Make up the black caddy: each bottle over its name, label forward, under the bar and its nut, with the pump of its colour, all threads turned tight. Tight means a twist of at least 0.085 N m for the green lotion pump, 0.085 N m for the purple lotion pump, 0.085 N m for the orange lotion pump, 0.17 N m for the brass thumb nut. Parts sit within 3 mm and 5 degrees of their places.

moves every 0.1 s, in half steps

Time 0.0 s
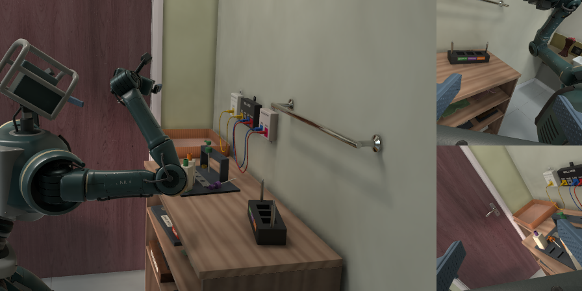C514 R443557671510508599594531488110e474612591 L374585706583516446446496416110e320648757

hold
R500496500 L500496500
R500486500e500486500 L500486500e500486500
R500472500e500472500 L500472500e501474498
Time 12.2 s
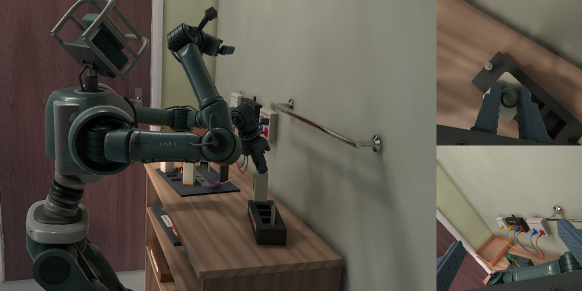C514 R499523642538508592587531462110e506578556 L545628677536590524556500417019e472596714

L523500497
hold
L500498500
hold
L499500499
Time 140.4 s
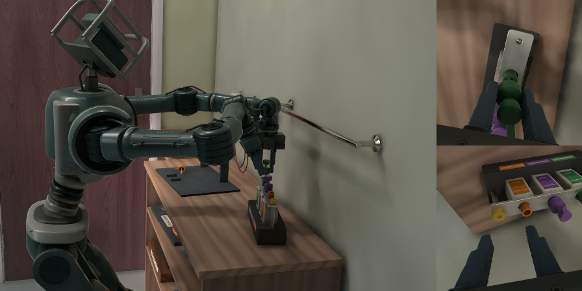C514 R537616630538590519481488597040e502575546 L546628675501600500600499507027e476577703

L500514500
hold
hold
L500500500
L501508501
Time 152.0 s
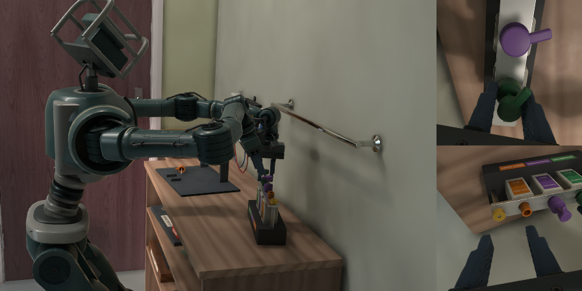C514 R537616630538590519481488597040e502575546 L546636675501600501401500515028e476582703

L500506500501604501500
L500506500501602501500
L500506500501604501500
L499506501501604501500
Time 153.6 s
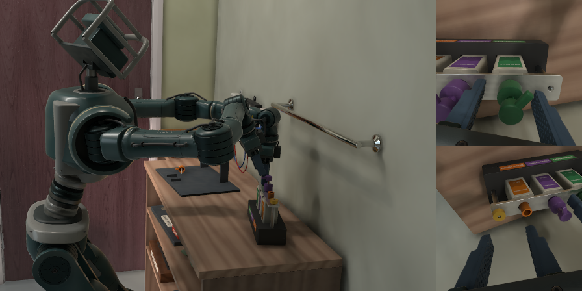C514 R537616630538590519481488597040e502575546 L546636675501600501509499600060e476583703

L500496500499414501500
L500496500500400500500
L500496500499394499500
L500498500499396499500
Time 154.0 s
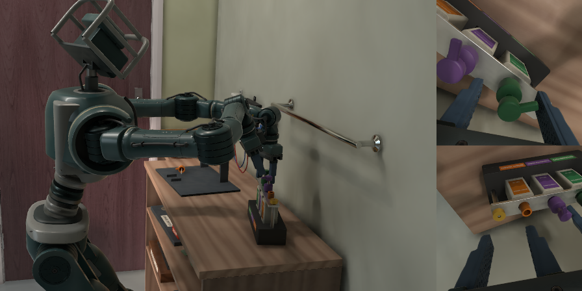C514 R537616630538590519481488597040e502575546 L546635675500600501441500581062e476582703

L500500500500396500500
L500502500500396500500
L500502500500396500500
L500500500499394499500
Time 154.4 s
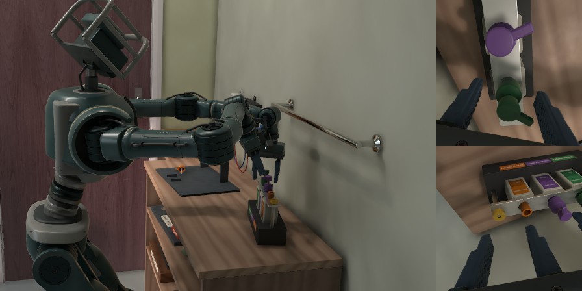C514 R537616630538590519481488597040e502575546 L546635676500600500401500515062e476582703

L499500499499396499500
L500500500500396500500
L500500500500396500500
L500500500500396500500
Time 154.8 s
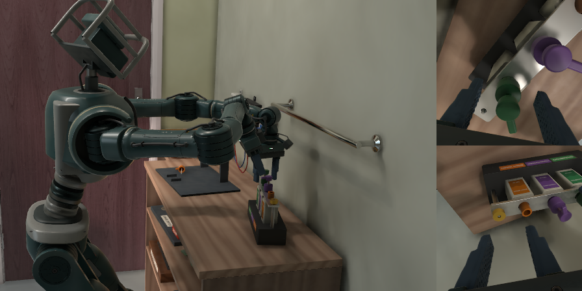C514 R537616630538590519481488597040e502575546 L546635675500600500420500440062e476582703

L501500501499396499500
L500500500499396499500
L500500500500396500500
L500500500500396500500
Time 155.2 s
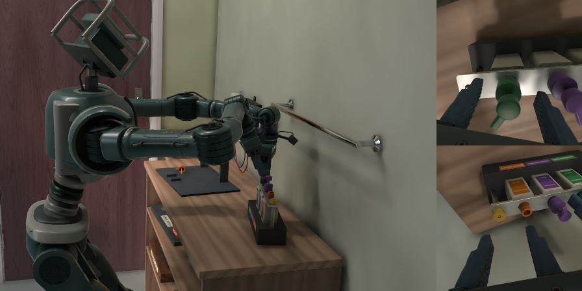C514 R537616630538590519480488597040e502575546 L546635675501600500487500401062e476582704

L500500500500396500500
L499500501500394500500
L500500500500394500500
L500500500499396499500
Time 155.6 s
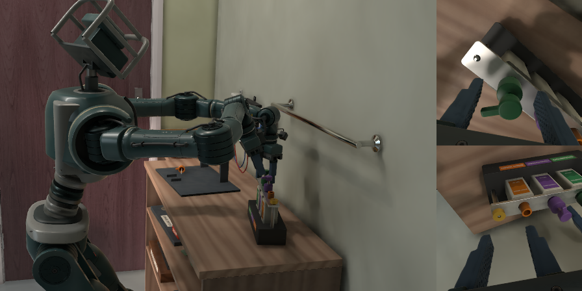C514 R537616630538590519481488597040e502575546 L546635675501600500562499421062e476582704

L500500500499396499500
L501500501500396500500
L500500500500396500500
L499500499499398499494
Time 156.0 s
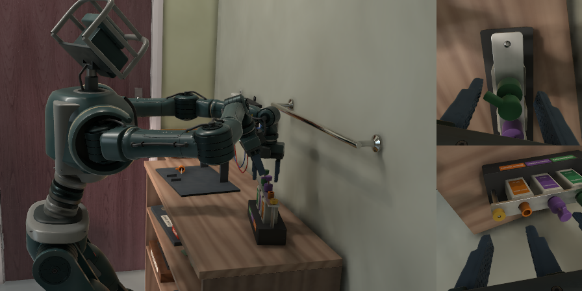C514 R537616630538590519481488597040e502575546 L546635675501600501599499488062e476581704

L500500500499406499500
L501500501499420501477
L500506500499448501500
L499510499500474500500
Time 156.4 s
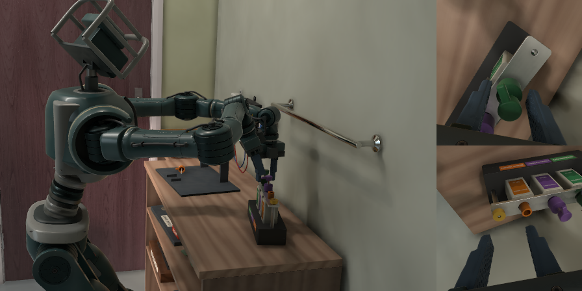C514 R537616630538590519481488597040e502575546 L546636675501600500590499544038e476582704

hold
L500502500
L500500500500500500500
L500500500500500500487
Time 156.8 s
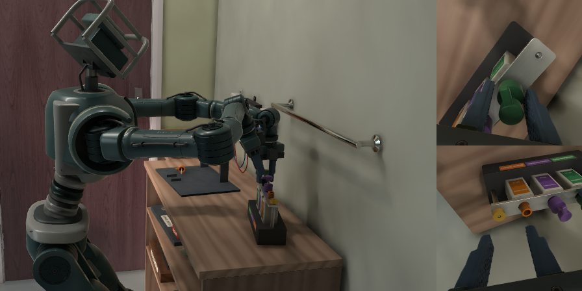C514 R537616630538590519481488597040e502575546 L546636675501600501588499548036e476582704

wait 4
L500500500500500500495
hold
hold
L500502500500546500500
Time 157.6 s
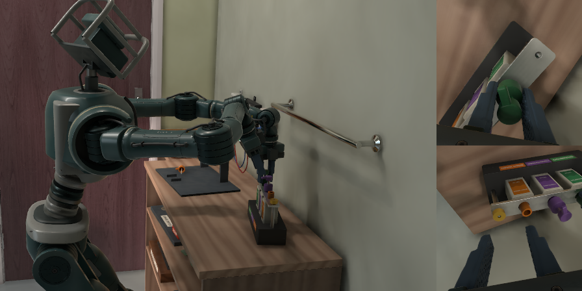C514 R537616630538590519481488597040e502575546 L546636675501600501588498548028e476582704

L500502500501590501500
L500502500501606501500
L500502500501608501500
L500502500501608501500
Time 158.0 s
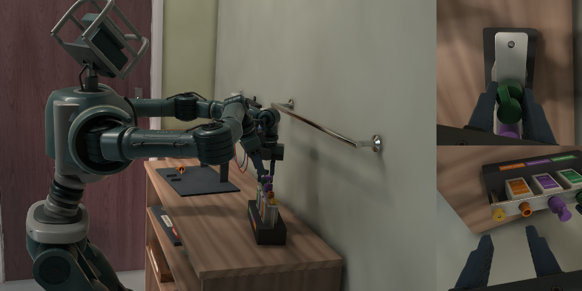C514 R537616630538590519481488597040e502575546 L546637675501600501597499477028e476582703

L500502500501608501500
L500502500501608501500
L499502501501608499500
L499502501501608499500
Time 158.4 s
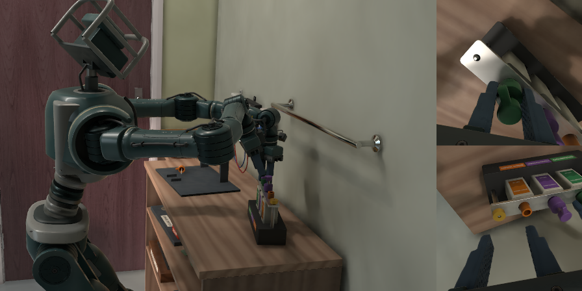C514 R537616630538590519481488597040e502575546 L546637675501600500549500413028e476582704

L500502500501606501500
L500502500504608501500
L500502500503608500500
L500502503501608501500
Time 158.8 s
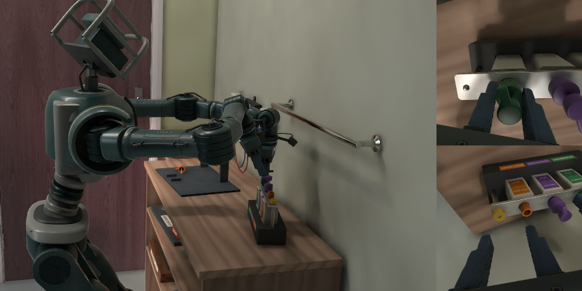C514 R537616630538590519481488597040e502575546 L546637675501600501471501404028e476583704

L501502501501608501500
L500502500503608500500
L500502500501602499500
L501502501500576500500
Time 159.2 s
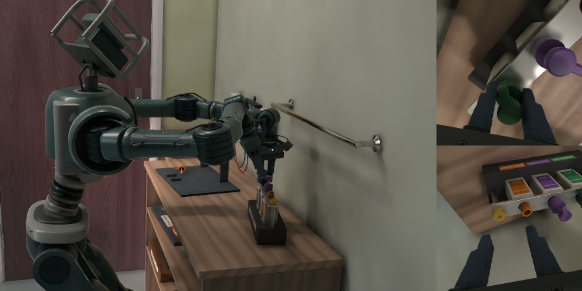C514 R537616630538590519481488597040e502575546 L546637675501600500411501454028e476583704

L501502501501544499500
L500502500501530499500
L500502500503528500500
L500502500501526501500
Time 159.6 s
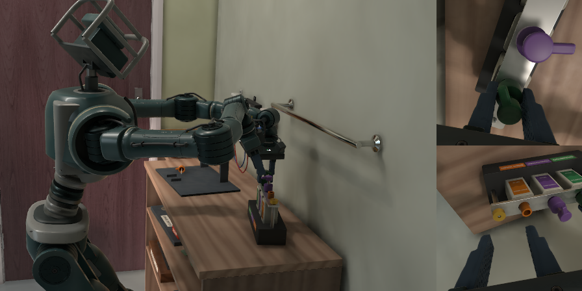C514 R537616630538590519481488597040e502575546 L546637675501600500402501481028e476583704

L500504500500526500500
L500504500501528499500
L500502500503528500500
L501504501501528501500
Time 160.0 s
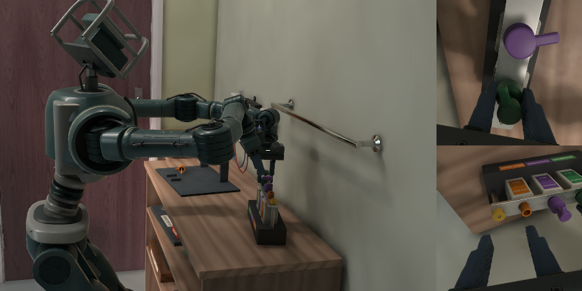C514 R537616630538590519480488597040e502575546 L546637675501600500400501501028e476583704

L500504500500528500500
L500504500501528499500
L500504500501528499500
L500500500500498500500
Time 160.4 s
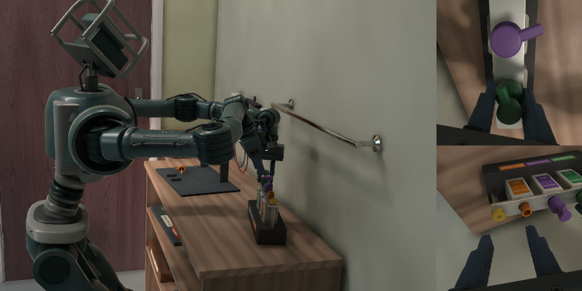C514 R537616630538590519480488597040e502575546 L547637676501600501402501519028e476583704

hold
hold
hold
hold
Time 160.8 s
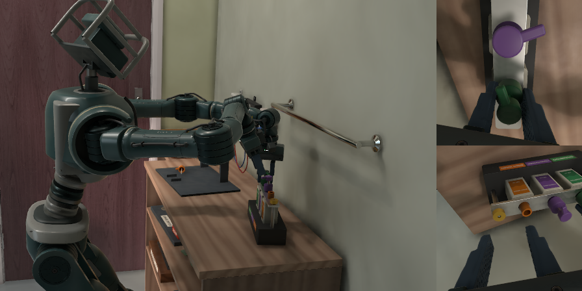C514 R537616630538590519481488597040e502575546 L546637676501600500401501515028e476583704

L500500500500500500512
hold
hold
hold
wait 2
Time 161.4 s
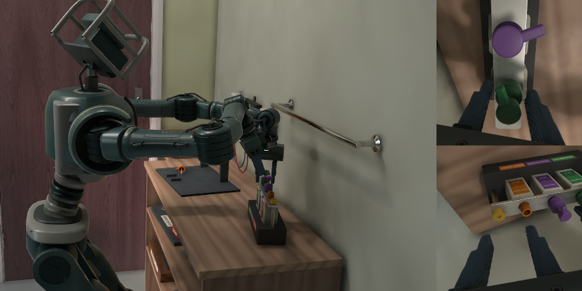C514 R537616630538590519481488597040e502575546 L546637676501600500401501515040e476583704

R508488477499502499500 L500474500500500500505
R516472451494502497500 L500446500
R519458427493502496500 L500434500500498500500
R524452413493504496500 L497438503
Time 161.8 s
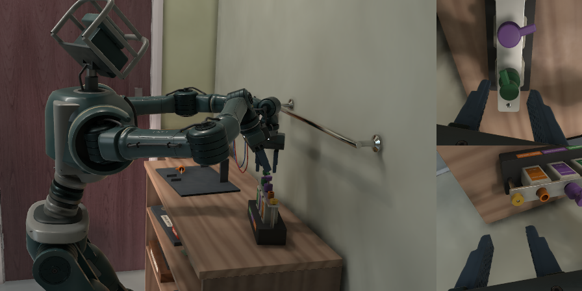C514 R541609618541590515482492598040e499573540 L546626676501600500401501514045e476578703

R527450407493506496500 L496458507499496501500
R530446404491506495500 L493478513499492501500
R530446404490504496500 L488496519497486503500
R528448409490504496500 L482506527497480503500
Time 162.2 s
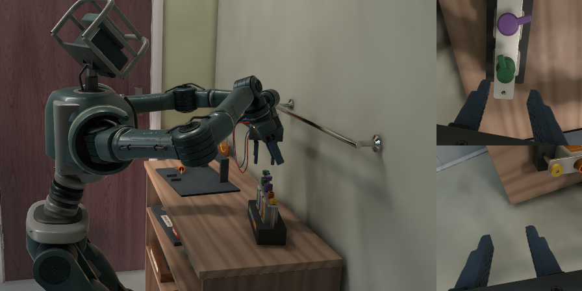C514 R547597597544590508485499599040e491571530 L544622679500600499400500506045e475575706

R526452414491506495500 L476514540496472504500
R522458424491506495500 L470518549495466506500
R517466441 L468520552495464506500
R514476459496502499500e487488490 L465520552495464506500
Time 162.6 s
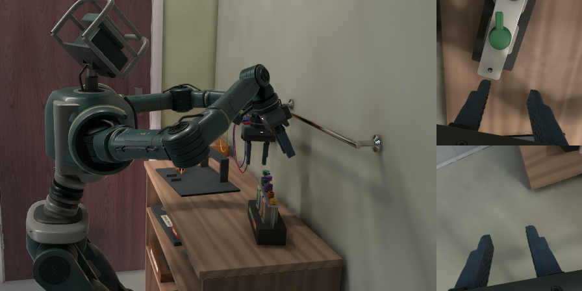C514 R551589582546589502488504599040e487571525 L538626690497600495402496481045e471578719

R508488477e493490496 L466520553495464506500
L468520552493464504500
L468520552492462506500
L466518553493462507500
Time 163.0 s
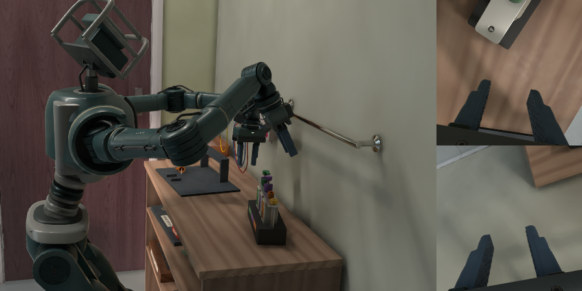C514 R552588580547588501488505599040e486569524 L530630701496599488412491454045e464581733

L468518555496464507500
L468518552495464506500
L468518552495464506500
L468518552496464507500
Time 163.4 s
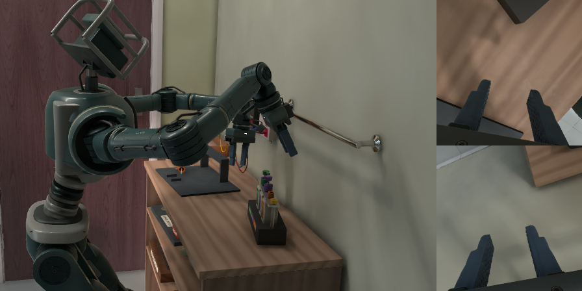C514 R552588580547588501488505599040e486569524 L523634713495598483428485432045e455584743

L466518553495464509500
L466518553495464509500
L466516553496464507500
L468516552496462507500
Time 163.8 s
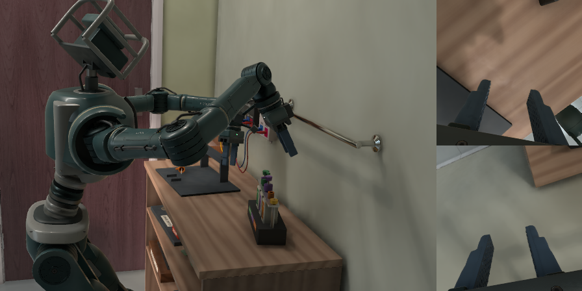C514 R552588580547588501488505599040e486569524 L516638725495597478451478416045e446586751

L468518552496464507500
L469518553496464507500
L468516555496464507500
L466516553496464507500
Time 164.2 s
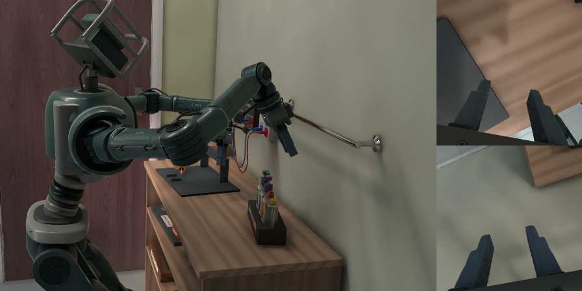C514 R552588580547588501488505599040e486569524 L508642737497596473478473406045e437588757

L468516552496464507500
L468516552496464507500
L468514552495464509500
L468514552495464509500
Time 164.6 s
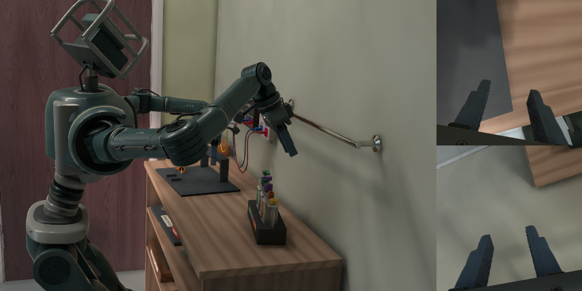C514 R552588580547588501488505599040e486569524 L501645748499595469506469405045e428590761

L469512550496464507500
L466514551497462509500e466492512
L466512551496464510500e472494509
L469510550495464509500
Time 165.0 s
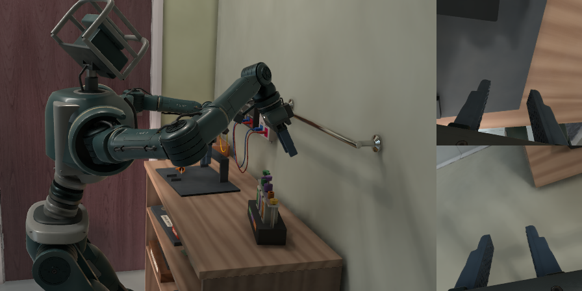C514 R552588580547588501488505599040e486570524 L494648759502594466534467412045e420589763

L468514552495464509500
L469514550496464507500
L469512550496464507500
L468510552497464509500
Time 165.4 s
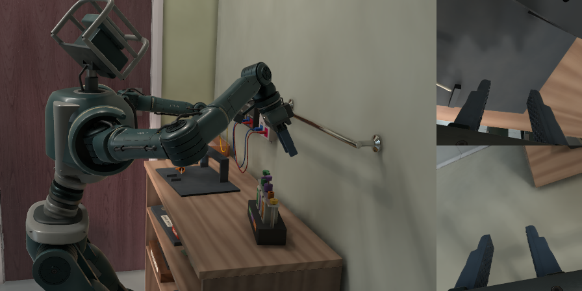C514 R552588580547588501488505599040e486570524 L487651771506593464559467426045e414590764

L469510550496464510500
L470510549495464509500
L472506548496464507500
L473504546496462507500
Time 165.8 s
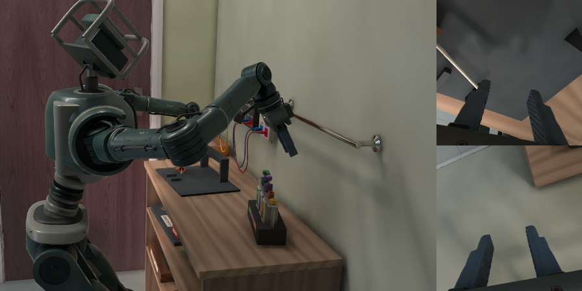C514 R552588580547588501488505599040e486570524 L480652781511592463579469447045e410590765

L473502543495464509500
L472502545495464509500
L473504546496464507500
L473504546496464507500
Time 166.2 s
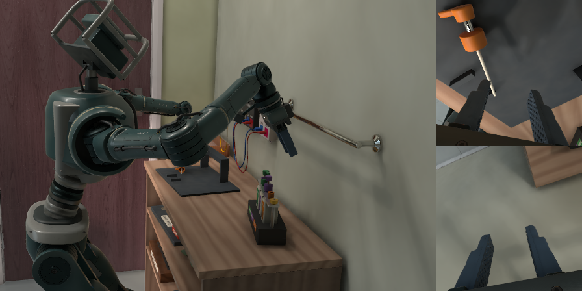C514 R552588580547588501488505599040e486570524 L474653791516591462592472472045e407591765

L474502545495464509500
L473502546495464509500
L476504540496468507500
L478504535496472507500
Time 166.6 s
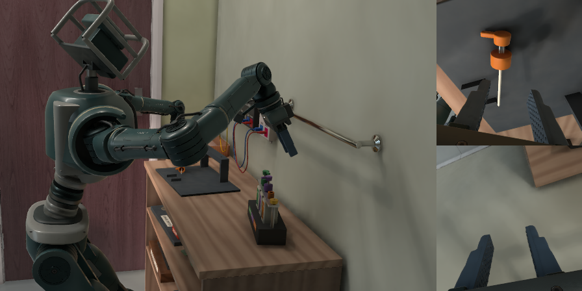C514 R552588580547588501488505599040e486570524 L468653800521591463597477498045e407591765

L482502527497478506500
L489500520497484503500
L495500511499490501500
hold
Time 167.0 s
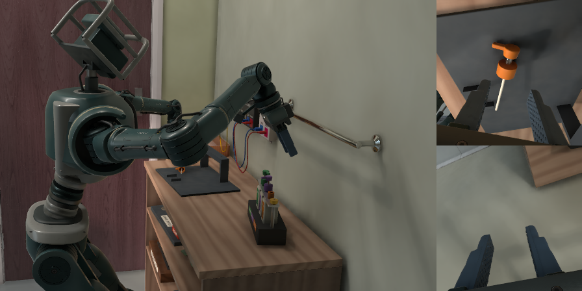C514 R552588580547588501488505599040e486570524 L466654804523590464597479509045e409592765

hold
L501522496501502501496
L504546490
L507554487501500499500
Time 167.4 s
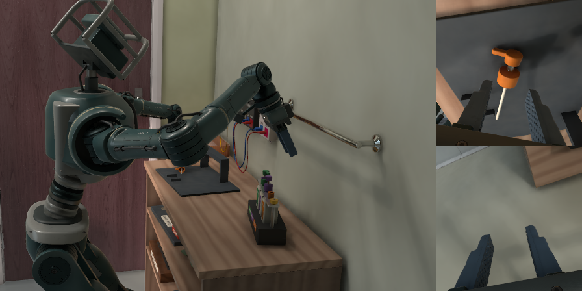C514 R552588580547588501488505599040e486570524 L467660803522591465598480508041e409593765

L505548489
L504536493
L504526496501500501500
L501514499
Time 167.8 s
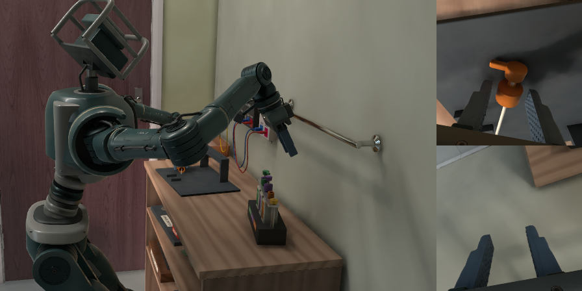C514 R552588580547588501488505599040e486570524 L468667801522591465598480508041e410596764

hold
hold
L500500500500500500482
hold
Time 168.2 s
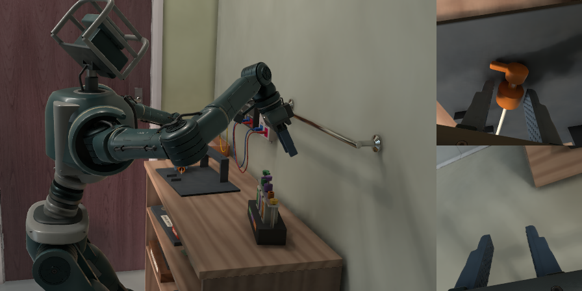C514 R552588580547588501488505599040e486570524 L468668801522591465598480508032e410597764

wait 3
L500500500500500500495
hold
hold
L501480499
L501462496501500499500
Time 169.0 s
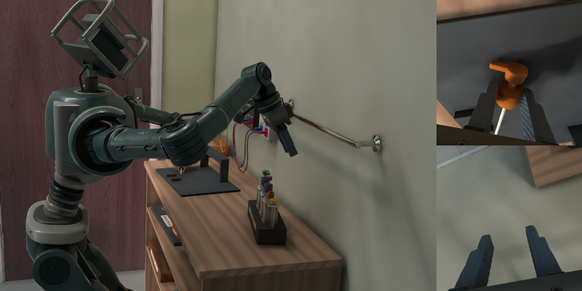C514 R552588580547588501488505599040e486570524 L468666801522591465598480508028e409596765

L504464490503500497500
L509476479506502497500
L520478458513506495500
L528476438518510492500
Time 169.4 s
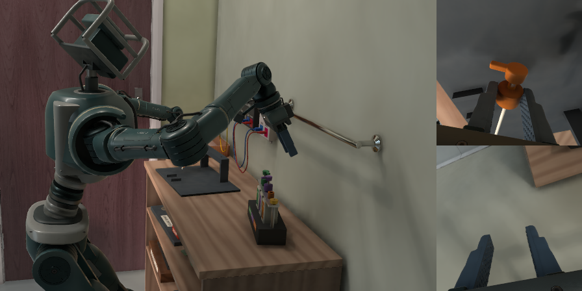C514 R552588580547588501488505599040e486570524 L470660796523593470597477505028e401592766

L534472423522512488500
L538470413524512487500
L541468407525512488500
L543468408525514488500
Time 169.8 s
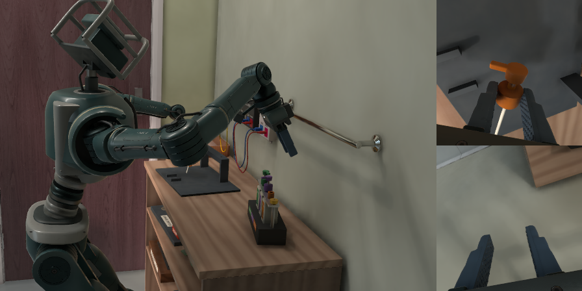C514 R552588580547588501489505599040e486570524 L478653778529595486595469492028e391588765

L543468408525514488500
L541468407525514488500e509494503
L541468410525512488500e519494504
L540468411525512488500e531496505
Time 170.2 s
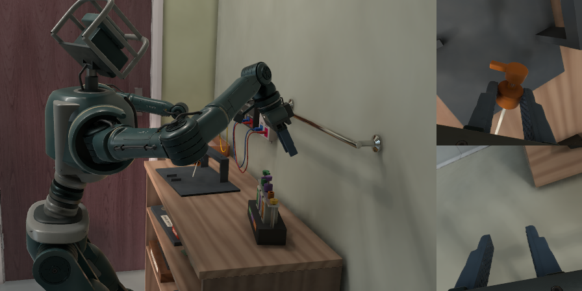C514 R552588580547588501489505599040e486569524 L488646758537593502590464476028e393587765

L540470411525512488500
L540468411525512488500
L541466410526514486500
L543466411528514488500
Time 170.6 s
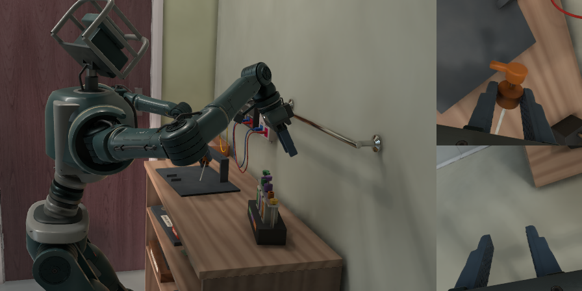C514 R552588580547588501489505599040e486569524 L497639739547587516584463460028e405588766

L543466411527512489500
L541466410525512488500e600496479
L541466410526512486500e608490467
L541466410528512488500
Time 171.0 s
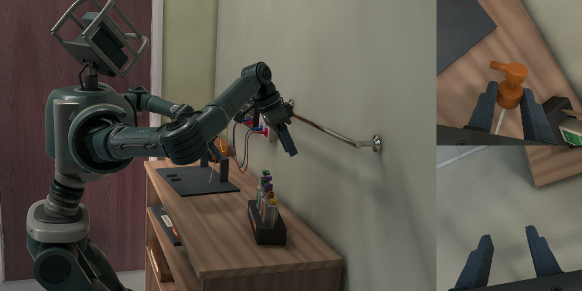C514 R552588580547588501489505599040e486569524 L506631719556578528576465445028e428587761

L541466410527512489500
L543464408525514488500
L543466411526512486500e597482429
L541466410526512486500e591470421
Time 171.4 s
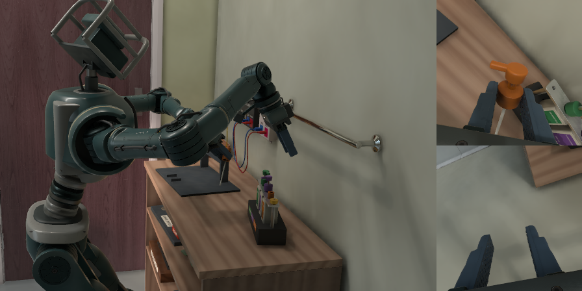C514 R552588580547588501489505599040e486569524 L516623698566565538567472432028e451585747

L540466408527514489500e581448411
L541464407527514489500e572428400
L543464408528512488500e560418389
L542466405526512486500e547422383
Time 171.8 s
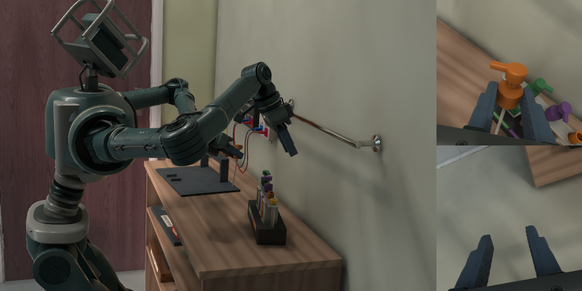C514 R552588580547588501489505599040e486569524 L525615678575550543558482421028e467570725

L541466407525514488500e533442386
L540464408527514489500e525466395
L536468415524512489500e517476406
L532472425520510491500e506470412
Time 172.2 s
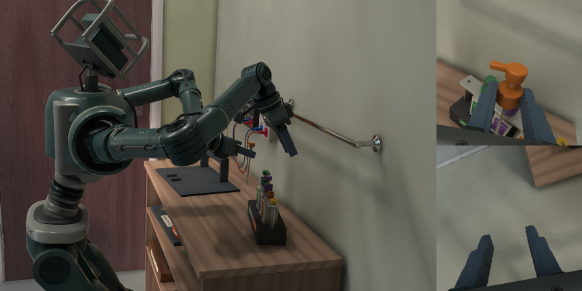C514 R552588580547588501489505599040e486569524 L534608658582535545550493414028e473561702

L525478444515508492500e499474431
L517484458511506494500
L509492479506504497500
hold
